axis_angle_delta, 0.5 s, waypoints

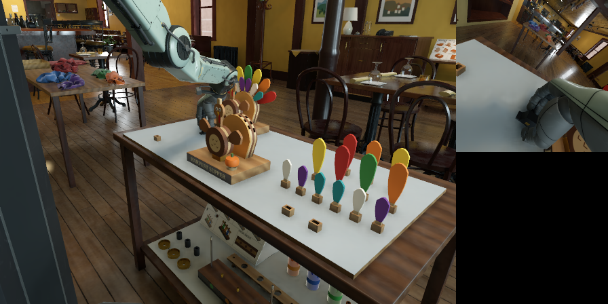R 261 662 38, 0 -1 -100, -47 88 -1, 38, tips 19 27 148, 31 85 150, 8 85 150, -13 48 80. Base. Camera 370 -538 420, -2 93 -38, 100 2 1

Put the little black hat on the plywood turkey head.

position: 0.1 0.0 -0.1; rotation: 0.79 -0.54 -0.27 0.2; gripper: 3.0; thumb: 0.0 0.4 0.0; index: 0.0 -0.4 0.0; middle: 0.0 -0.4 0.0; ring: 0.0 0.0 0.0
base: 0.0 0.0 0.0
